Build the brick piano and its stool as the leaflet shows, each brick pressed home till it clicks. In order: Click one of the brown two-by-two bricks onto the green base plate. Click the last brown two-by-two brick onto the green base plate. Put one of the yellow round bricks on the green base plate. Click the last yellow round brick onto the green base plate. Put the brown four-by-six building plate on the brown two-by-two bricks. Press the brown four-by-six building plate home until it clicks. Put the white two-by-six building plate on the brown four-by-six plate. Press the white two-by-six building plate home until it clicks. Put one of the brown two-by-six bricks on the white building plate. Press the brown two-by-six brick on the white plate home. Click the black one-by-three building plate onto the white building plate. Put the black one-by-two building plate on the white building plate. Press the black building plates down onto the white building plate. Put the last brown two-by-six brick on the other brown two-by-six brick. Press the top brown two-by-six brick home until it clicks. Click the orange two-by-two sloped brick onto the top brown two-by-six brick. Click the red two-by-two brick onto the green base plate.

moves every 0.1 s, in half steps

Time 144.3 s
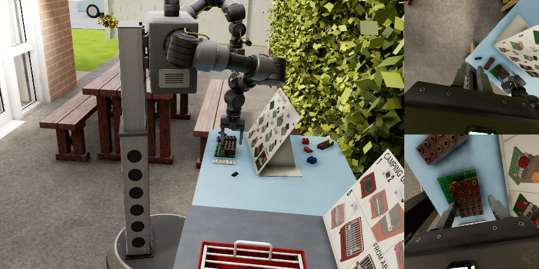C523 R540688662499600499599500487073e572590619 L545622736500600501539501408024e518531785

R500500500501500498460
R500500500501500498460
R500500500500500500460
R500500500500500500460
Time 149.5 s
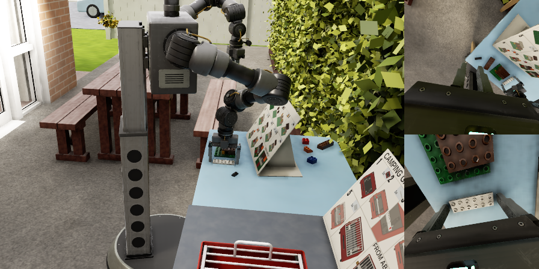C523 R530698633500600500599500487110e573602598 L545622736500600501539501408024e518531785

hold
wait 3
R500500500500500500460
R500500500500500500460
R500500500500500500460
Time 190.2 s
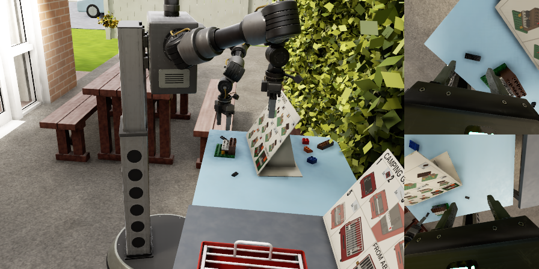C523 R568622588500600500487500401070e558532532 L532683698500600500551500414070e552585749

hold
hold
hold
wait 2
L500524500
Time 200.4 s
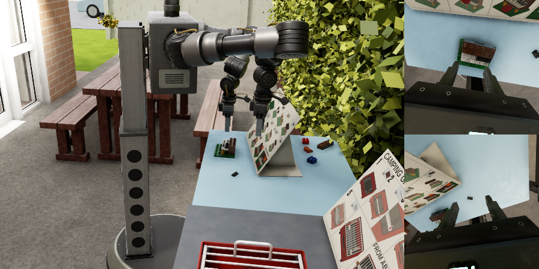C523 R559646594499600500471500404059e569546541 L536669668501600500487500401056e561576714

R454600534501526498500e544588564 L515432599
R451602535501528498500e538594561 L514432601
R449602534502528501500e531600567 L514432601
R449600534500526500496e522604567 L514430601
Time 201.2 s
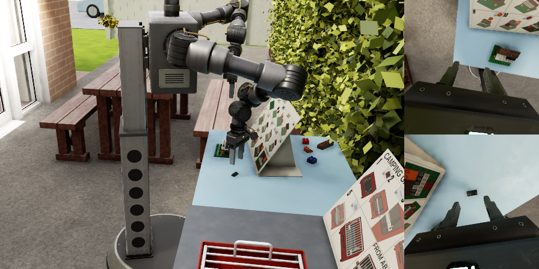C523 R541684607500600500441500419055e577585565 L541642708501600500487500401056e547548760

R484530510500508500500 L513432598
L513432598e405440593
L514434596e404436577
L513438587e410450563
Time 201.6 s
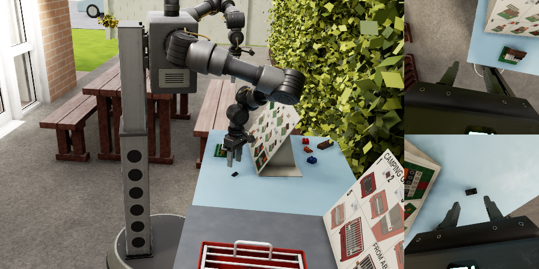C523 R539686608500600500439500421055e577590567 L544629727501600499487500401056e529537779

L510450570e428472549
L508466550e450486532
L506482527
L502494510
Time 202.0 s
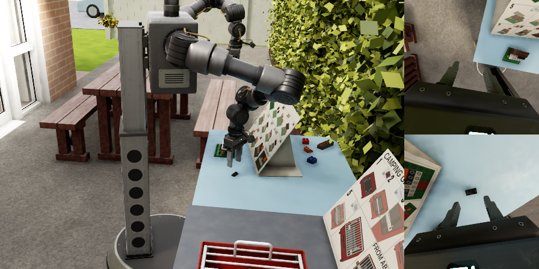C523 R539686608500600500439500421055e577590567 L545622736500600499487500401056e517533786

hold
hold
hold
hold
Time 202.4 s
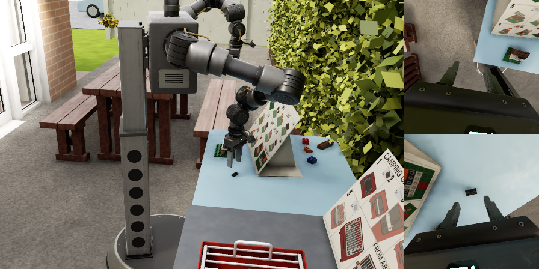C523 R539686608500600500439500421055e577590567 L545622736500600500487500401056e517533786

R501518498
R504536495500498500500
R505544494
R503540493
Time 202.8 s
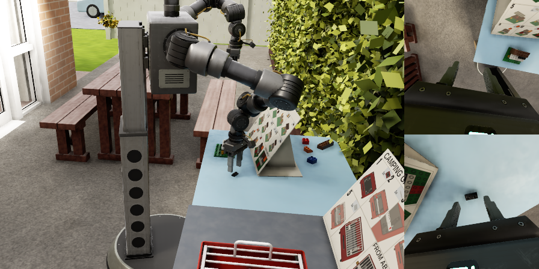C523 R540693607500600500439500420055e575594564 L545622736500600500487500401056e517533786

R502536496
R500530500e487528485
R500516500e488520488
R500506500e494510493
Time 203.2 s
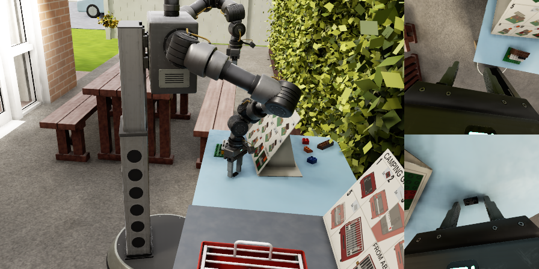C523 R540698607500600500439500420055e572599562 L545622736500600500487500401056e518533786

Re499502497
hold
hold
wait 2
R498500499500500500460
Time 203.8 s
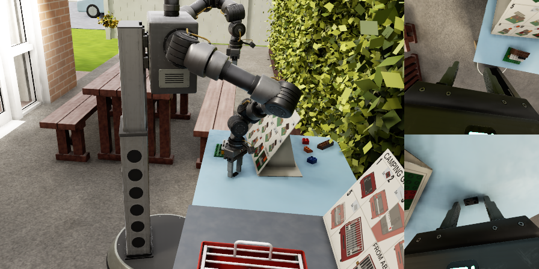C523 R540698607500600500439500420055e572599562 L545622736500600500487500401056e518533786

R500500500500500500460
R500500500500500500460
R500500500500500500460
hold
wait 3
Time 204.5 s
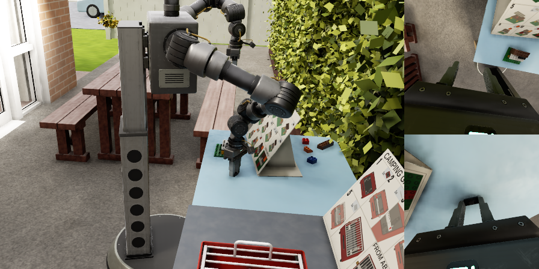C523 R540698607500600500439500420031e572599562 L545622736500600500487500401056e518533786

R499470502
R499444508
R498436528500494500500
R497452551500486500500
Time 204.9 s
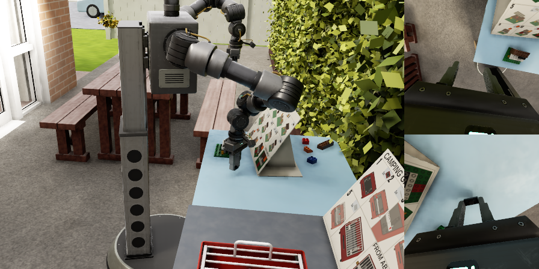C523 R540689609500600501440500420031e575594565 L545622736500600500487500401056e518533786

R494464581500480500500e523474609
R492474600500476500500e517478628
R489478611500474500500
R490478614500474500500
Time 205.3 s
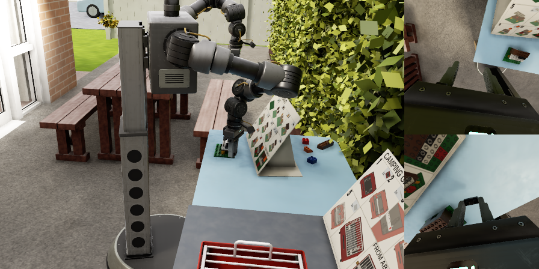C523 R539684627500600500454500411031e579589588 L545622736500600500487500401056e518533786

R489476613500474500500
R489478611500474500500
R489478611500474500500
R492478610500474500500
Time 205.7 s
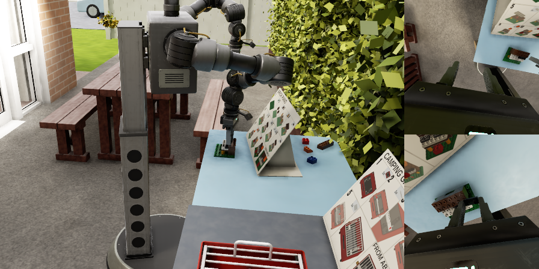C523 R537679649500600500470500405031e576586610 L545622736500600500487500401056e518533786

R492480602501474498500e476476588
R492488586503476499500e476478573
R493502565502484501500e480494550
R496520542500492500500e481516533
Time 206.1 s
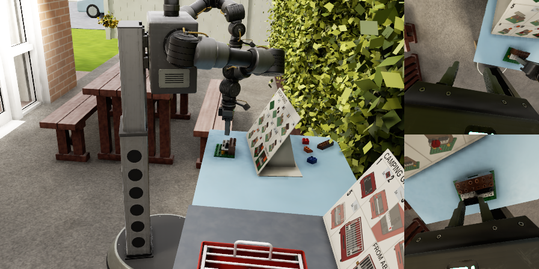C523 R535677667500600500485500401031e571583625 L545622736500600500487500401056e518533786

R498534523e486528518
R500538509
R501526503
R500510500
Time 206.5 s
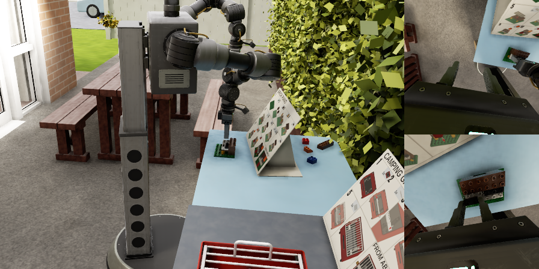C523 R535683670500600500487500401031e569588628 L545622736500600500487500401056e517533786

hold
hold
hold
R503510499
R505518498500498500500
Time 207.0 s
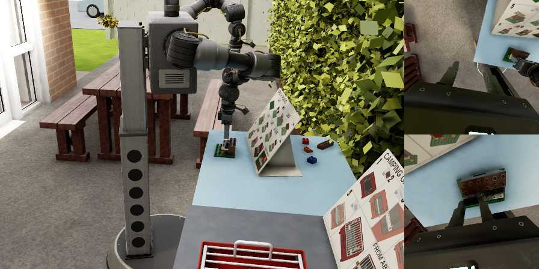C523 R535684670500600500487500401031e569588627 L545622736500600500487500401056e517533786

R505516498
hold
hold
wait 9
R503500499
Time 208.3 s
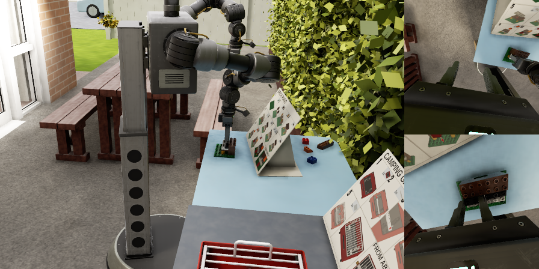C523 R536686670500600500487500401031e568590627 L545622736500600500487500401056e517533786

R503502499
R503504499
R500504500
R500504500
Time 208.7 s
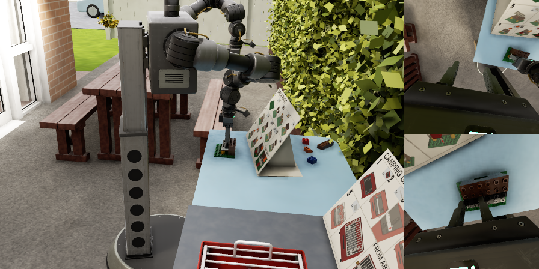C523 R536687670500600500487500401031e568590627 L545622736500600500487500401056e517533786

R500504500
R500504500
R500506500
R498508499
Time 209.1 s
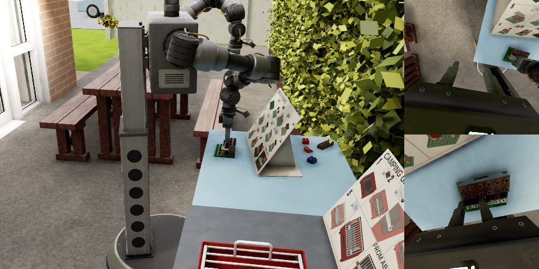C523 R536687670500600500487500401031e568591627 L545622736500600500487500401056e517533786

R498510499
R498512499
hold
hold
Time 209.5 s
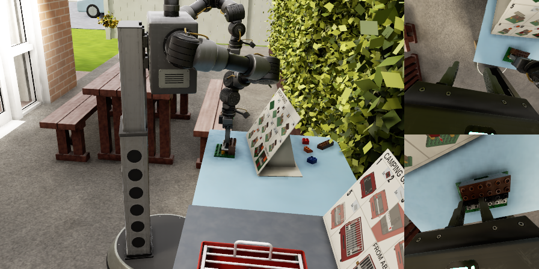C523 R536688670500600500487500401031e568591627 L545622736500600500487500401056e517533786

R498504499
R498500499
hold
hold
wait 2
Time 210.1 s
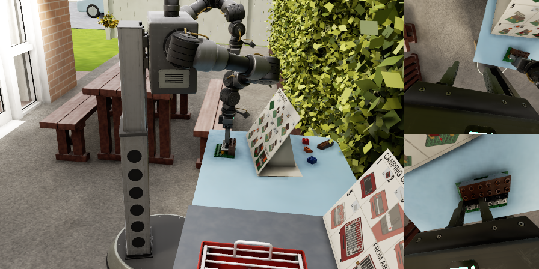C523 R536688670500600500487500401031e568591627 L545622736500600500487500401056e517533786

hold
R500500500500500500510
hold
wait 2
R500494500
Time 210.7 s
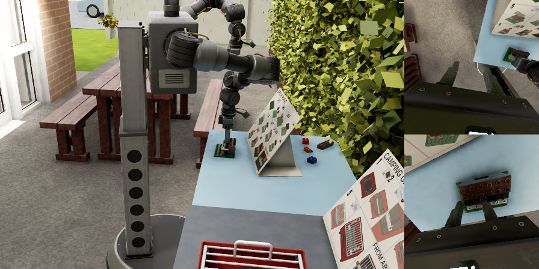C523 R536688670500600500488500401041e568591627 L545622736500600500487500401056e517533786

R500482500
R500478500
R500482500
R499490493
